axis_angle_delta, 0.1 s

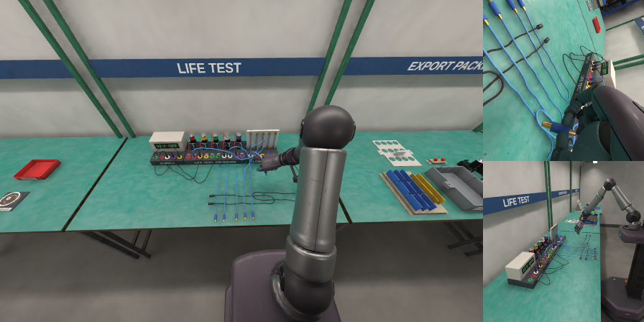R 557 12 122, 44 9 -89, -8 99 6, 1, tips 18 36 106, 20 58 107, 6 45 63, -10 43 56, -22 42 51. Base. Camera 22 151 785, 67 -2 -74, -3 -100 0

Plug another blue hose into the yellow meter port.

position: 5.2 -0.6 -0.3; rotation: 0.14 -0.99 0.04 11.6; gripper: 0.0; thumb: 0.3 1.1 -0.6; index: 0.1 -0.9 -0.5; middle: 0.0 0.0 0.0; ring: 0.0 0.0 0.0; little: 0.0 0.0 0.0
base: 0.0 0.0 0.0
